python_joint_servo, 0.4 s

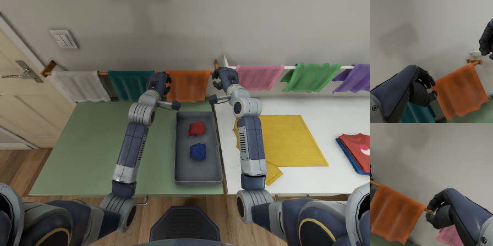R joints 1 19 -3 98 15 -37 -2, 636 -132 1120, 65 24 -72, 74 1 67, 8, tips 16 38 122, 21 60 124, 4 63 125, -13 63 122, -27 65 109. L joints -10 16 -4 99 -5 -35 16, 618 71 1111, 66 -24 -72, -74 0 -68, 12, tips 15 -35 123, 21 -62 124, 4 -63 125, -12 -63 122, -28 -65 109. Torso joints 708. Base. Head 0 55. Camera 105 0 1559, 57 0 -82, 0 -100 0
right.servo_j([0.013, 0.331, -0.061, 1.703, 0.266, -0.645, -0.043])
right.gripper.move(0.008)
right.move_thumb(0.016, 0.038, 0.122)
right.move_index(0.021, 0.060, 0.124)
right.move_middle(0.004, 0.063, 0.125)
right.move_ring(-0.013, 0.063, 0.122)
right.move_little(-0.027, 0.065, 0.109)
left.servo_j([-0.171, 0.283, -0.075, 1.729, -0.083, -0.608, 0.278])
left.gripper.move(0.012)
left.move_thumb(0.015, -0.035, 0.123)
left.move_index(0.021, -0.062, 0.124)
left.move_middle(0.004, -0.063, 0.125)
left.move_ring(-0.012, -0.063, 0.122)
left.move_little(-0.028, -0.065, 0.109)
torso.move(0.708)
base.move(0.000, 0.000, 0.000)
head.move(0.000, 0.961)

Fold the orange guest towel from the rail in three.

right.servo_j([-0.066, 0.448, -0.058, 1.531, 0.165, -0.549, 0.044])
right.gripper.move(0.016)
right.move_thumb(0.015, 0.031, 0.124)
right.move_index(0.021, 0.062, 0.125)
right.move_middle(0.004, 0.062, 0.125)
left.servo_j([-0.128, 0.440, -0.080, 1.537, -0.011, -0.532, 0.217])
left.move_thumb(0.015, -0.031, 0.125)
left.move_index(0.021, -0.062, 0.126)
left.move_middle(0.004, -0.062, 0.125)
